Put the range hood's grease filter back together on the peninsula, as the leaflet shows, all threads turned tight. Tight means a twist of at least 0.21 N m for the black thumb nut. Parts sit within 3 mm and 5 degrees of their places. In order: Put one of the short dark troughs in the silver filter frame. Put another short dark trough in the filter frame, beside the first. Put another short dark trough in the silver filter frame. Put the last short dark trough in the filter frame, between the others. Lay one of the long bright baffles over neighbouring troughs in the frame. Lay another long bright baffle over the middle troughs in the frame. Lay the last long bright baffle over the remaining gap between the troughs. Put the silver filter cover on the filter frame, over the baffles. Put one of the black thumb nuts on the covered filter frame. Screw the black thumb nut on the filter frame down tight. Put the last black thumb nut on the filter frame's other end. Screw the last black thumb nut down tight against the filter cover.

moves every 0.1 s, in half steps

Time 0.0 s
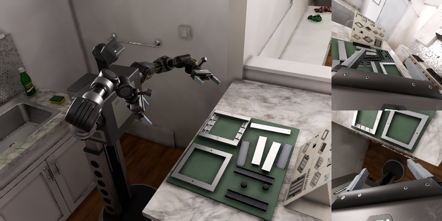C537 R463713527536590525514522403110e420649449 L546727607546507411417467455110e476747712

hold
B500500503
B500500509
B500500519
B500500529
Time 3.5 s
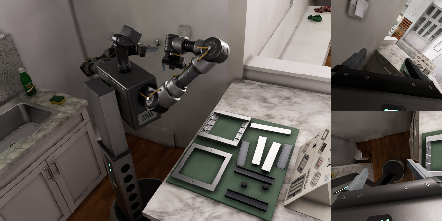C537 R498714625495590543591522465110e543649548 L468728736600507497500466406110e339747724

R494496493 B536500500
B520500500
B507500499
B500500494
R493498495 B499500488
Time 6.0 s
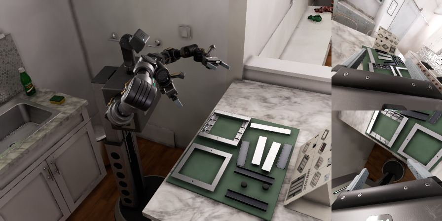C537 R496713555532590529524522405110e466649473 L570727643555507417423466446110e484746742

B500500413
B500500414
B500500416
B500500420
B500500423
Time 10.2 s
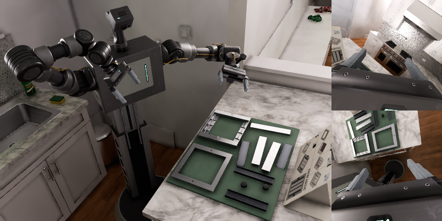C537 R450676521544590500455522413110e370613481 L563690538486507401406467511110e568710664

hold
R500500500 L500500500
hold
hold
hold
hold
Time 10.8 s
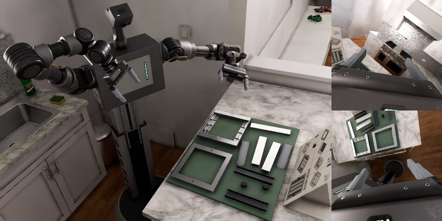C537 R450676521544590500455522413110e370611481 L563689538486507401406467511110e567709664

L507502498500498500500
L524510494501490504500
L550524486503480510500e497526486
L575544481505470515500e496538477
L597566474508462518500e493552466
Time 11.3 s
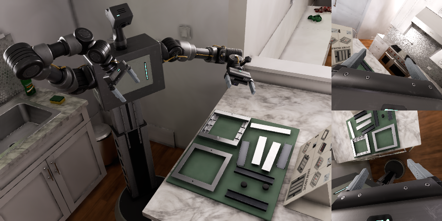C537 R450676521544590500455522413110e370611481 L575696535501509400409460495110e566713662

L609592470511456521500e492556459
L610614466517452523500e493562444
L600638460525450526500e492566429
L584656452531452526500e494566411
L557664444539456523500e495560398
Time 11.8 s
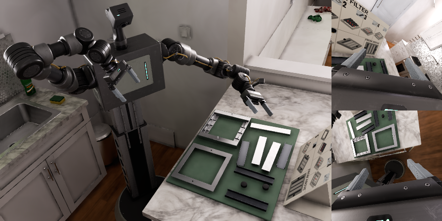C537 R450676521544590500455522413110e370611481 L599728525536531412429448453110e564729647

L531666439544460518500
L506648436547468511500
L487630438549474505500e497528375
L473604439549480499500e498514376
L469578446548484492500e497504380
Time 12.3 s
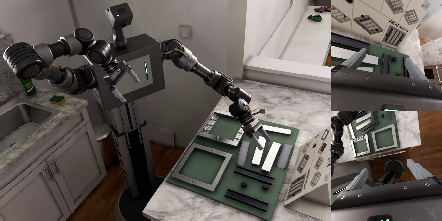C537 R450676521544590500455522413110e370611481 L599762509552564443447471420110e563738617

L470552453543490488500e494496394
L475530463535492485500e493492408
L481514472528494487500e493490427
L486504480521496489500e494492447
L491500488511498493500e495494468
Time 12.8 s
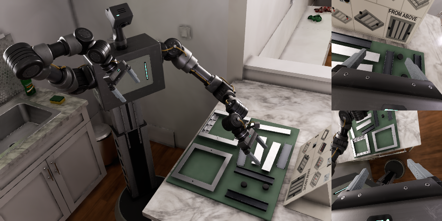C537 R450676521544590500455522413110e370611481 L593767501562569464450499413110e562736595

L497500497505500498500
L500500500
hold
hold
hold
L498508499498500499460
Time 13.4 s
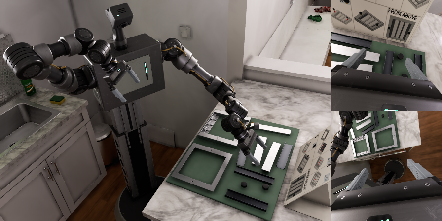C537 R450676521544590500455522413110e370611481 L593767500562570464450500413110e562736594

L498520499498500499460
L498544499500500500460
L498562499500500500460
L502560501500500500460
L502546501500500500460
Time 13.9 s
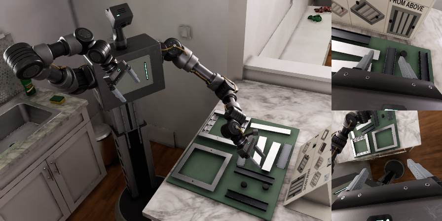C537 R450676521544590500455522413110e370611481 L593778500563569464450500413063e565733595

L500524500500500500460
L497512501500500500464
hold
hold
L500500500
hold
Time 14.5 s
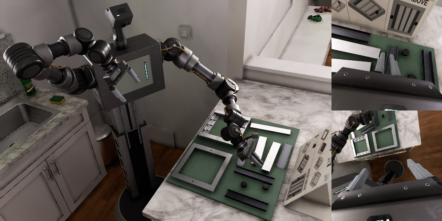C537 R450676521544590500455522413110e370611481 L593782500563569464451500413012e566732595

hold
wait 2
L508514490
L516530480500502500500
L524544475
L528548476
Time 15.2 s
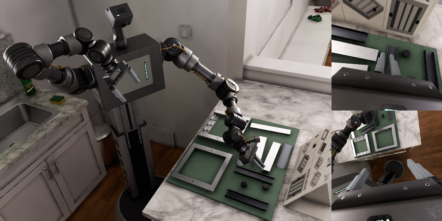C537 R450676521544590500455522413110e370611481 L596787497562569464450500413012e565731591

L521544484500502500500
L514534492
L505520498
L500510500
hold
